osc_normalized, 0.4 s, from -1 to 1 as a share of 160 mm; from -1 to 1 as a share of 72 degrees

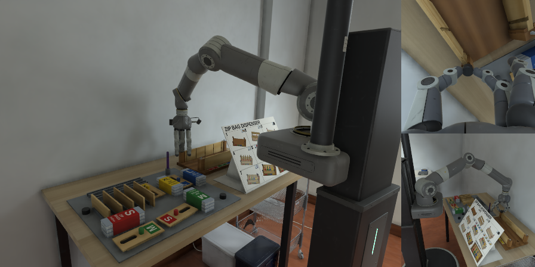R 722 122 104, 0 1 -100, -91 42 0, 21, tips 0 -24 175, 30 95 176, 0 20 178, -30 95 176. Base. Camera -404 749 493, 81 -54 -24, -55 -84 2

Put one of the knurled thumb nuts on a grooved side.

[-0.005, 0.005, -0.005, -0.001, -0.001, 0.013, 0.90, 0.000, -0.047, 0.017, 0.000, 0.000, 0.000, 0.000, 0.064, 0.021, 0.000, 0.000, 0.000, 0.000, 0.000, 0.000]
